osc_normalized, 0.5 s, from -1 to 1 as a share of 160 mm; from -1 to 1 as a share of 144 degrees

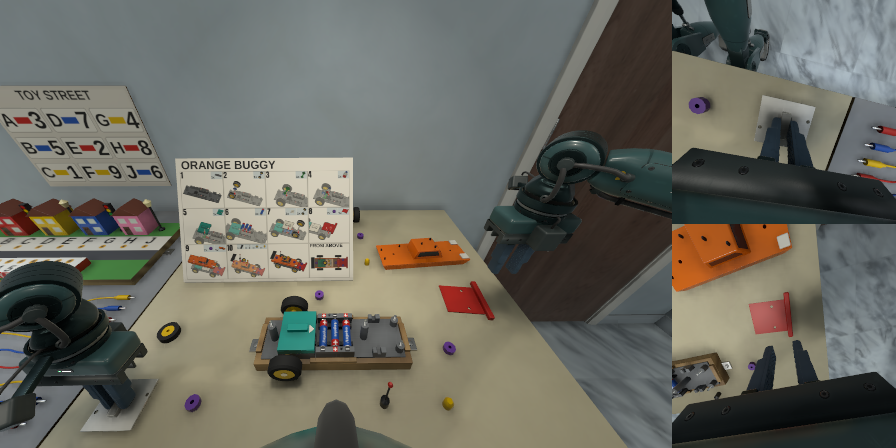R 420 -318 134, 1 0 -100, 2 -100 0, 25. L 247 336 23, -16 0 -99, -2 100 0, 11. Base. Head 0 35. Camera 117 0 442, 82 0 -57, 0 -100 0

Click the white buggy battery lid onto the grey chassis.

[0.000, 0.000, 0.000, 0.000, 0.000, 0.000, 0.55, 0.154, -0.550, 0.348, 0.009, -0.014, 0.165, 1.00, 0.000, 0.000, 0.000, 0.000, 0.000]
